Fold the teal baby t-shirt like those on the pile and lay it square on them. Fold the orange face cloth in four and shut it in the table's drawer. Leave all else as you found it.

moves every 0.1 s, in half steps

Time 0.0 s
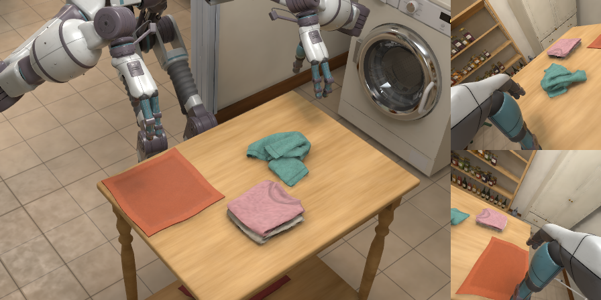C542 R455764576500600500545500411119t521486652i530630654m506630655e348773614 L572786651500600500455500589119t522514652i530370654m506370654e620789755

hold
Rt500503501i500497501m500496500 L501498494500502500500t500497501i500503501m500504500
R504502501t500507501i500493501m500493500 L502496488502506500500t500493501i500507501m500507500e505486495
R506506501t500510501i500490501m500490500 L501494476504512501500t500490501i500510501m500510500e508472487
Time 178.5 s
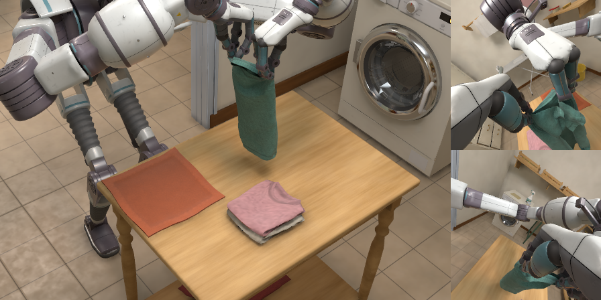C542 R512722594507600505578491561000t520552653i530563655m503561655e394716538 L531723571493600495578509562000t522456653i531438655m504443653e576742671

hold
hold
hold
hold
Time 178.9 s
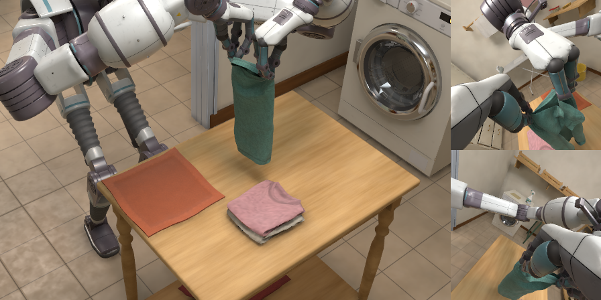C542 R512722594507600506579491561000t520552653i530563655m503561655e394716538 L531723571493600494578509562000t522456653i531438655m504443653e576742671

hold
hold
hold
hold
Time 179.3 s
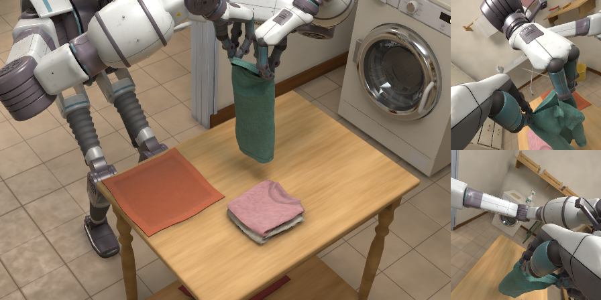C542 R512722594507600506579491561000t520552653i530563655m503561655e394716538 L531723571493600494578509562000t522456653i531438655m504443653e576742671

hold
hold
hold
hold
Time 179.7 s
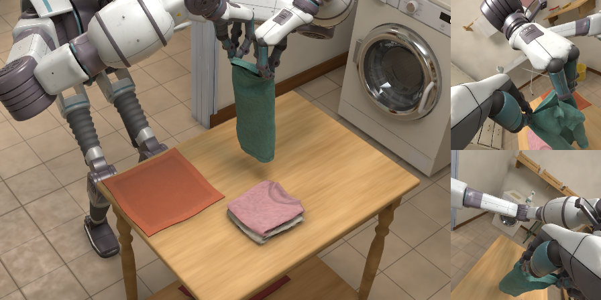C542 R512722594507600506579491561000t520552653i530563655m503561655e394716538 L531723571493600494578509562000t522456653i531438655m504443653e576742671

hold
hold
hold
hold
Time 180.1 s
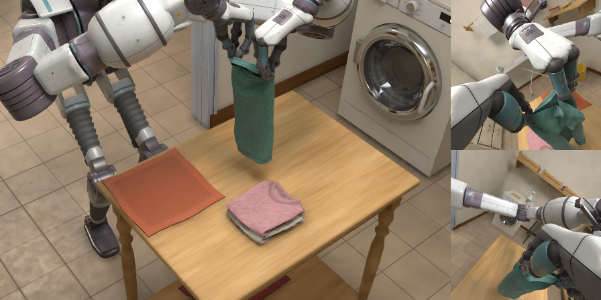C542 R512722594507600505579491561000t520552653i530563655m503561655e394716538 L531723571493600494578509562000t522456653i531438655m504443653e576742671

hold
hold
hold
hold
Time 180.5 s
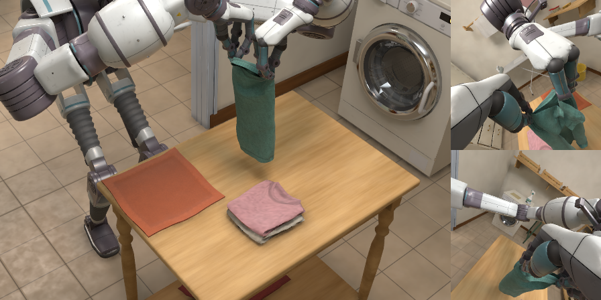C542 R512722594507600505579491561000t520552653i530563655m503561655e394716538 L531723571493600494578509562000t522456653i531438655m504443653e576742671

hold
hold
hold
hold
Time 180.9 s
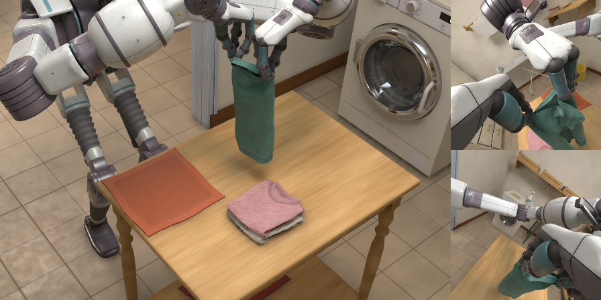C542 R512722594507600505579491561000t520552653i530563655m503561655e394716538 L531723571493600494578509562000t522456653i531438655m504443653e576742671

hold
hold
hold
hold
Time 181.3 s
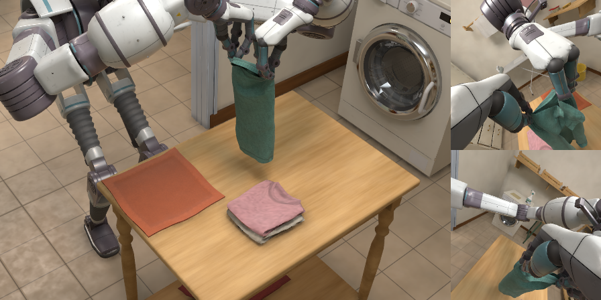C542 R512722594507600506579491561000t520552653i530563655m503561655e394716538 L531723571493600494578509562000t522456653i531438655m504443653e576742671

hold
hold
R505500497 L503500496
R507500493 L505500491
R512500488 L510500485
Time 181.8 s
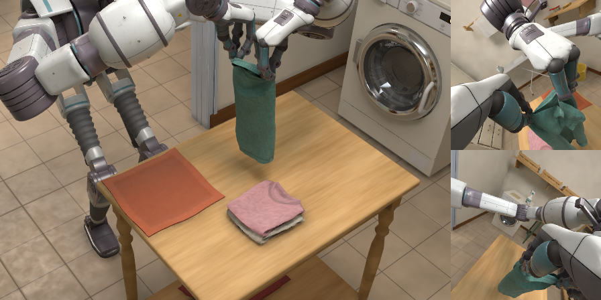C542 R513722593507600505578491561000t520552653i530563655m503561655e395717538 L532723570493600494578509562000t522456653i531438655m504443653e576742671

R515500482 L515502482
R519500479 L519502479
R522502477 L522502477
R522502475500500498500 L524500475
